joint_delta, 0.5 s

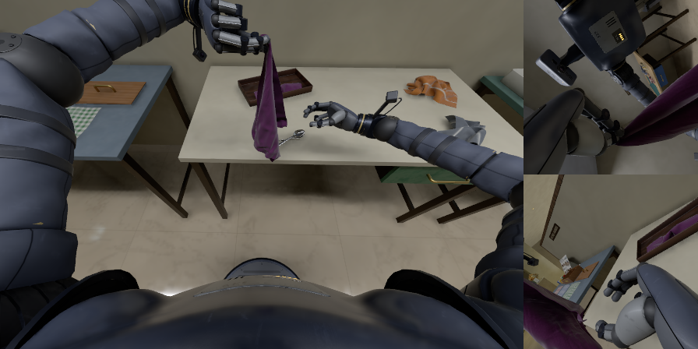R joints 66 59 -85 88 0 36 157, 568 -155 1032, -22 97 -13, 98 22 0, 36, tips 15 22 124, 23 73 125, 6 73 125, -10 40 66, -22 39 60. L joints 102 21 -98 54 7 103 6, 519 -1 1254, -15 -98 -10, 99 -15 0, 0, tips 13 -44 124, 25 -46 124, 7 -52 127, -10 -43 56, -22 -42 51. Torso joints 704. Base. Head 0 57. Camera 121 0 1401, 54 0 -84, 0 -100 0

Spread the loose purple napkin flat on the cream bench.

R431534558639558340441498t500500500i500499500m500498500r500500501l501500500 L500500500501500499500500t506472486i494512494m497517490r500500500l500500500 B500500500
